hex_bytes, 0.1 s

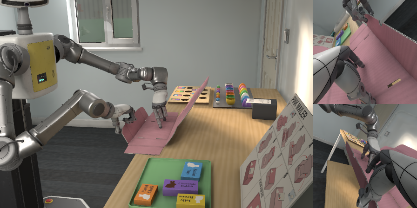R -137 458 1262, 23 91 35, 63 -41 66, 28, tips 15 20 123, 16 82 124, 7 47 80, -11 43 71. L 9 491 1402, 19 98 -5, 16 2 99, 60, tips 10 3 134, 14 -97 138, 7 -48 68, -11 -47 60. Base. Camera 1347, -1 28 96, 100 3 0

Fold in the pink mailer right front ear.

7E47BC7C072E816767BA980080080080080080080080080080080080080080080080080080090E8007EB7F5800813800800800800800800800800800800
